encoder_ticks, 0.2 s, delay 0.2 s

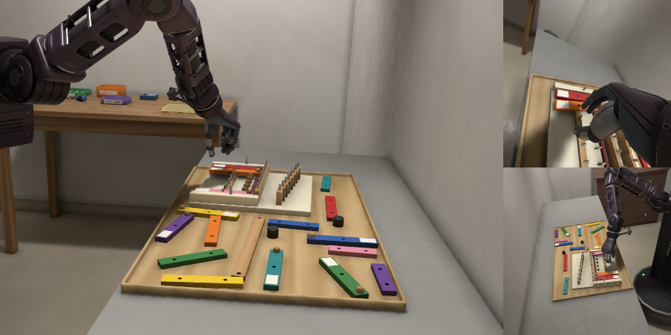R joints -9 127 -19 128 -129 23 -94, 412 -344 97, 2 6 -100, 99 -16 1, 31, tips 13 18 104, 20 61 106, 5 61 106, -8 34 55, -18 32 48. Torso joints 543. Base. Camera -559 -1074 401, 80 53 -27, 56 -83 4
1944,3496,1830,3502,582,2309,980,31,13,18,104,20,61,106,5,61,106,-8,34,55,-18,32,48,543,0,0,2048

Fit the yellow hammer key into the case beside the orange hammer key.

1986,3454,1846,3582,599,2650,1275,30,13,18,104,20,61,106,5,61,106,-8,34,55,-18,32,50,543,0,0,2048
